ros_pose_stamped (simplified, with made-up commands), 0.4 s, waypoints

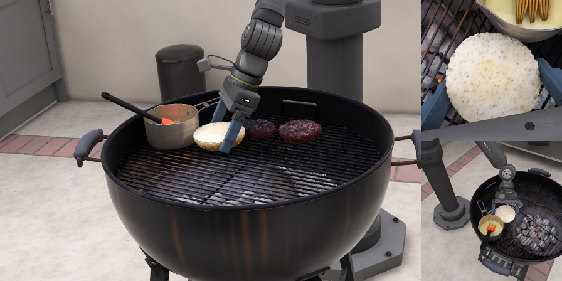R 429 -609 724, -12 -45 -88, -97 26 0, 110. Camera 1610 -1156 1293, -84 37 -41, 44 89 -9
pose: {position: {x: 0.4288, y: -0.6089, z: 0.7244}, orientation: {x: 0.589, y: -0.771, z: 0.147, w: 0.191}}
gripper: {position: 0.1100}

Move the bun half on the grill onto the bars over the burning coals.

pose: {position: {x: 0.4287, y: -0.6097, z: 0.7238}, orientation: {x: 0.590, y: -0.771, z: 0.148, w: 0.191}}
gripper: {position: 0.0900}
